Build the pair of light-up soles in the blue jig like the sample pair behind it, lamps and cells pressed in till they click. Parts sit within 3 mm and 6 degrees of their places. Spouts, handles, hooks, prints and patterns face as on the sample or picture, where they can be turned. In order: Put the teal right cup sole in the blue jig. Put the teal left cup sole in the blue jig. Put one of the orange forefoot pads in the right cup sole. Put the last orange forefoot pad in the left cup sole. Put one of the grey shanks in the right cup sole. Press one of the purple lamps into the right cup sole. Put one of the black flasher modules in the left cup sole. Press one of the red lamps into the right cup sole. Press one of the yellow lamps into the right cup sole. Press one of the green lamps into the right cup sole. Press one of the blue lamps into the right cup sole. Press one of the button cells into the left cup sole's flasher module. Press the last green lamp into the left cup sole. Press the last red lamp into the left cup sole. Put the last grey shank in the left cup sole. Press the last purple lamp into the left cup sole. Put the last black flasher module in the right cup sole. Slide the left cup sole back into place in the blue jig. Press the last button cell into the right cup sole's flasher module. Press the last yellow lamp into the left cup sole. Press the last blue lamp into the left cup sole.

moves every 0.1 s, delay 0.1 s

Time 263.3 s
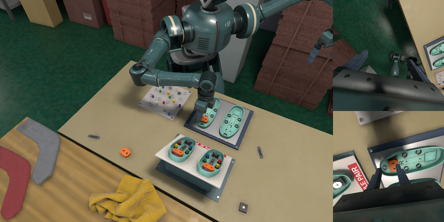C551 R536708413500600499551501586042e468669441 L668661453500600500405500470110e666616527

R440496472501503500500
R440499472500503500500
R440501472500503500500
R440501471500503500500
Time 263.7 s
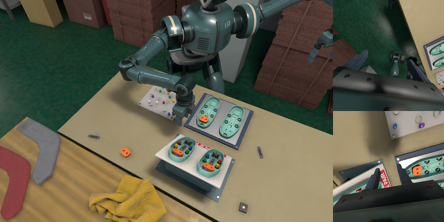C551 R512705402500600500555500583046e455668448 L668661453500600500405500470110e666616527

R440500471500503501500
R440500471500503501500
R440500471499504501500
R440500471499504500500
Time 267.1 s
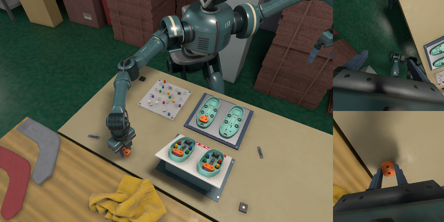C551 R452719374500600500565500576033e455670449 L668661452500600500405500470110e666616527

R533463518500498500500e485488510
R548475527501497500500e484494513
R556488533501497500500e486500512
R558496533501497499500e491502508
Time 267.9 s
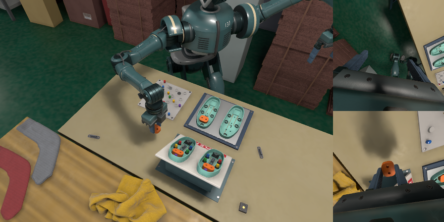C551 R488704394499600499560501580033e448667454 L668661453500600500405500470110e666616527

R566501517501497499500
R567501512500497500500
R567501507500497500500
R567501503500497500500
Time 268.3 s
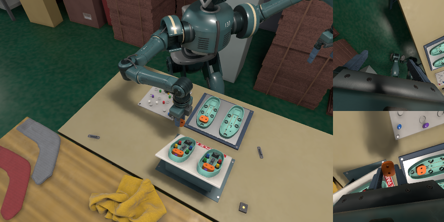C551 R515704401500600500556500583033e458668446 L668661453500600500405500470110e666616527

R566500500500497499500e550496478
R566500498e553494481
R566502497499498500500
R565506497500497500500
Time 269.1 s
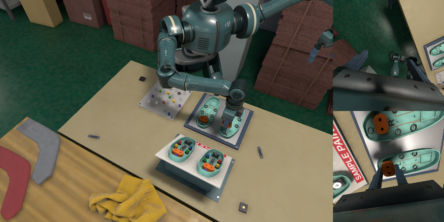C551 R566709401500600500550500587033e501667434 L668661453500600500405500470110e666616527

R502512499
R500506500
R500502500
hold
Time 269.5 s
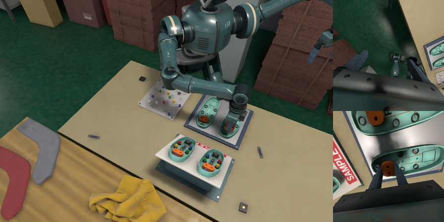C551 R569714401500600500549500587033e503669434 L668661452500600500405500470110e666616527

hold
hold
R499504500
R499507501
R499509501
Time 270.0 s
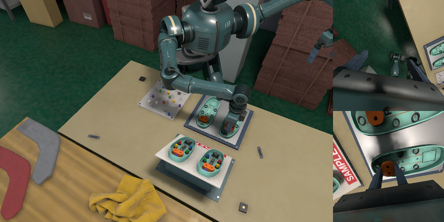C551 R569715401500600500549500587033e503670434 L668661453500600500405500470110e666616527

R499509500
R500508500
R500506500
R500504500
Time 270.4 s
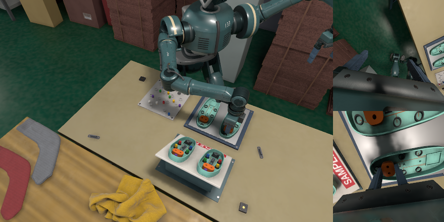C551 R569718401500600500549500587033e502672434 L668661453500600500405500470110e666616527

R500503500
hold
hold
R500500500
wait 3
R500500500500500500510
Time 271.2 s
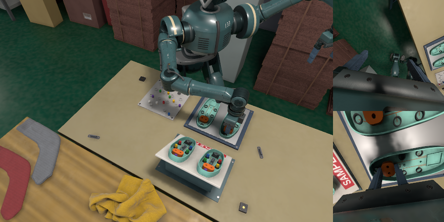C551 R569719401500600500549500587033e502672434 L668661453500600500405500470110e666616527

R500500500500500500507
hold
hold
R500497500
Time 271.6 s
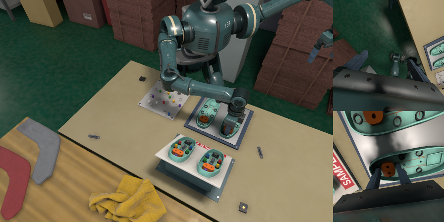C551 R569719401500600500549500587043e502672434 L668661453500600500405500470110e666616527

R500491500
R497480500
R489468499500499500500
R476463499500498500479
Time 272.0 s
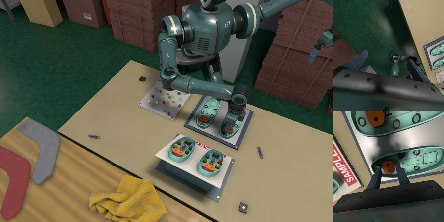C551 R568713401500600500549500587040e502670434 L668661452500600500405500470110e666616527

R458469498500497500500
R444480498500497500500
R438491498501497500500
R437498498501496500500
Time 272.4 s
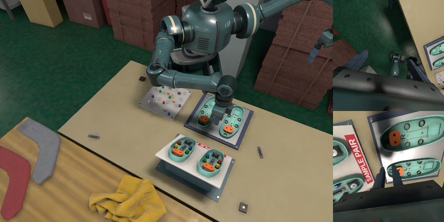C551 R549702400500600499546501589019e488665435 L668661452500600500405500470110e666616527

R436500498501496500500
R436500498500497500500
R436500497500497501500
R436500497500497501500
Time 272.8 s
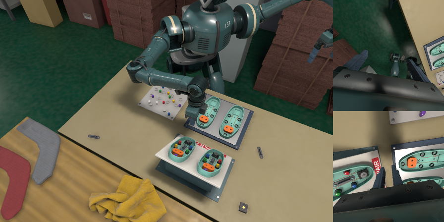C551 R523702399501600499541501591019e467666441 L668661453500600500405500470110e666616527

R436500498501497500500
R436500498501497500500
R436500498500497500500
R437500497500497501500
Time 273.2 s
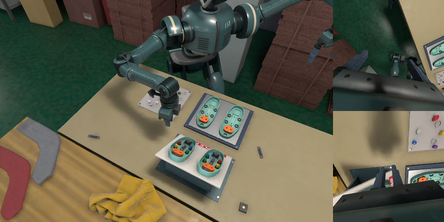C551 R496702398500600500537500593019e450667452 L668661453500600500405500470110e666616527

R436500497500497501500
R436500497500497500500
R436500498500497500500
R436500498500497500500
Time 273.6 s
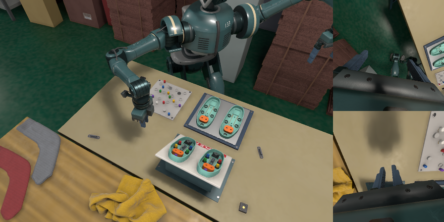C551 R470702397501600500533500594019e440666462 L668661453500600500405500470110e666616527

R436500498500497501500
R436500497500497501500
R436500497500496501500
R436501497500496500500
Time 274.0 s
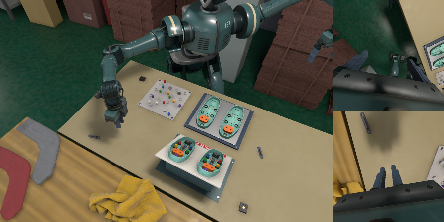C551 R443702397500600500529500596019e436666468 L668661453500600500405500470110e666616527

R437504498500497500500
R443510498500497501500
R454517498
R468521498499498501500
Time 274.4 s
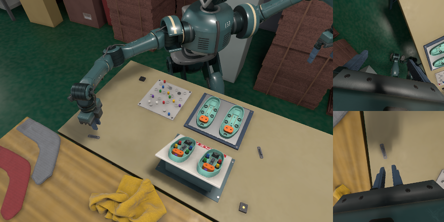C551 R418705396501600501524499597019e436666467 L668661453500600500405500470110e666616527

R484521498499498501500
R495516499
R500509499
R500504500
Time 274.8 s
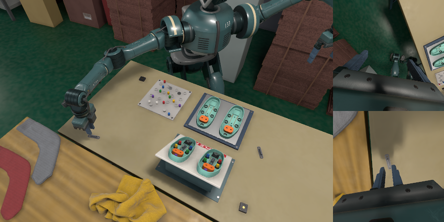C551 R412712396500600500522500597019e437667466 L668661452500600500405500470110e666616527

R500501500500500500500
R500500500
hold
hold
R500507500
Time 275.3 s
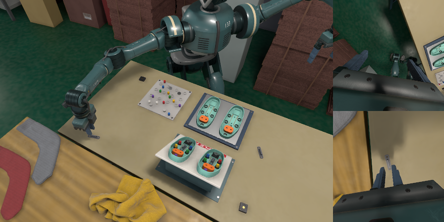C551 R412713396500600500522500597019e437667466 L668661453500600500405500470110e666616527

R500515500
R500521500
R500520500
R500516500
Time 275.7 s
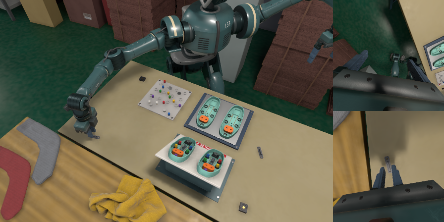C551 R412719396500600500522500597019e437669466 L668661452500600500405500470110e666616527

R500510500
hold
R500501500
hold
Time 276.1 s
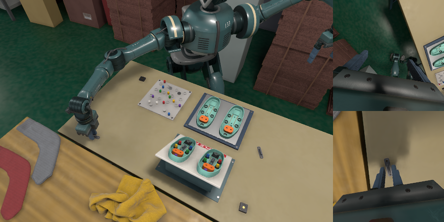C551 R412723395500600500522500597019e437670466 L668661453500600500405500470110e666616527

R500500500500500500481
hold
hold
hold
hold
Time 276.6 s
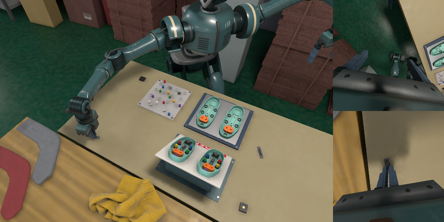C551 R412723395500600500522500597005e437670466 L668661453500600500405500470110e666616527

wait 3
R500493500
R501484500500499500500e499493500
R506469501500496500500e497488503
R514459504500491500500
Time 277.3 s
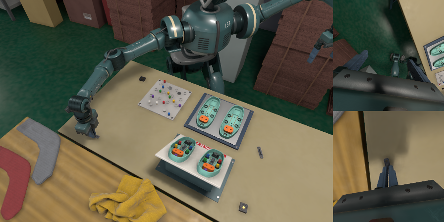C551 R412720395500600500522500598005e437669466 L668661452500600500405500470110e666616527

R531461508500487500500
R548471512501485500500
R559484514501485499500
R562493516501485499500
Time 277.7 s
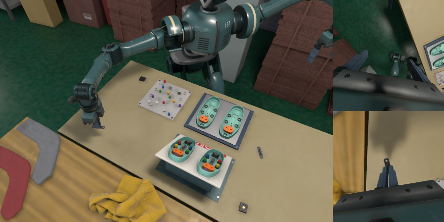C551 R424705398499600500506501600005e433666471 L668661453500600500405500470110e666616527

R563499517501485499500
R564501516500485499500
R565501516500485499500
R565501516501484499500
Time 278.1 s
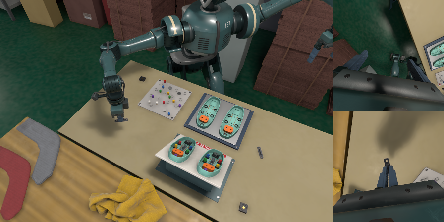C551 R450703405499600499484500599005e431666475 L668661453500600500405500470110e666616527

R565501516501484499500
R564501516501485499500
R564501516501485499500e513499479 Le500500500
R564501516501484499500e517498476
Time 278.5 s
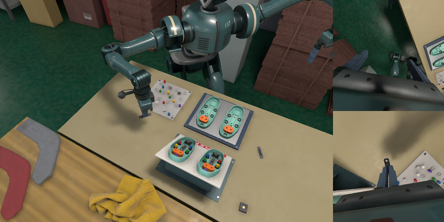C551 R476703412499600500463500593005e434667471 L668661453500600500405500470110e666616527

R564500516500484499500
R563500516500485499500
R563500516500485499500
R563500516501485499500
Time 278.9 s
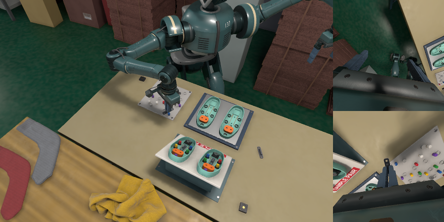C551 R502703418499600500443500582005e442666459 L668661453500600500405500470110e666616527

R562500516500485500500
R562501516500484500500e543498469
R562504516500484499500e546498472
R559509515500485499500e547501476
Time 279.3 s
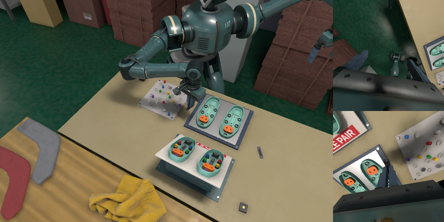C551 R528703425499600500426500568005e459667446 L668661452500600500405500470110e666616527

R548518512500487499500
R534523509500490500500
R518523505500493499500
R507519502500496499500
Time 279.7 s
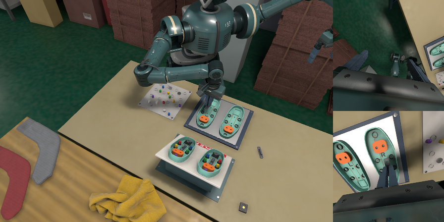C551 R548710430500600500415500553005e475669438 L668661452500600500405500470110e666616527

R501512500
hold
R499502500
hold
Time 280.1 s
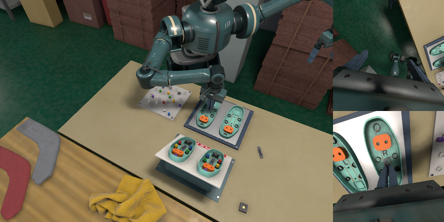C551 R550715430500600500413500550005e476672438 L668661452500600500405500470110e666616527

hold
hold
R500501499
R500502499
R500505500
